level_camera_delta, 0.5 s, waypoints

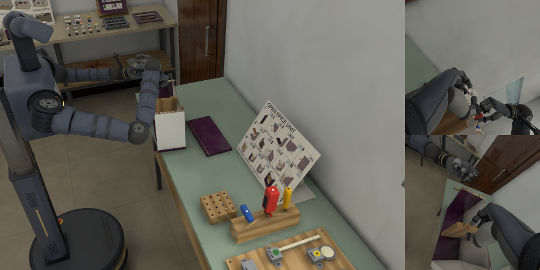R -208 943 1490, 0 100 0, 10 0 99, 8, tips 15 31 124, 15 63 125, 6 44 74, -10 41 66, -21 39 60. L -280 910 1655, 48 -33 -81, -85 5 -52, 11, tips 18 -29 106, 18 -66 108, 6 -43 74, -9 -40 66, -22 -40 59. Base. Camera 2086, 0 63 78, 100 -1 0

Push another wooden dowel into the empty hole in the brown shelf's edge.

R498501503500502500501t500501500i500500500m500500500l500500500 L500500500500500500499t500500500i500501500m500500500r500500500l500500499 B500500500
